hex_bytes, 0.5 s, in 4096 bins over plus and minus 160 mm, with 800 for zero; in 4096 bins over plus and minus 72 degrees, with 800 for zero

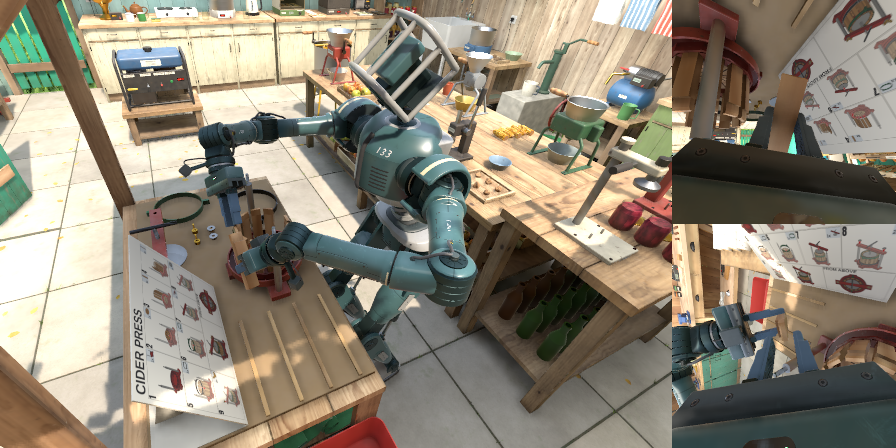R -226 543 654, 25 74 -63, -68 59 43, 27. L -187 624 582, -60 73 33, -67 -23 -70, 29. Base. Camera 846, 3 64 77, 100 -5 0

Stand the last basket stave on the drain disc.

8087F590E800800800C1B800800800800800800D1D800800800
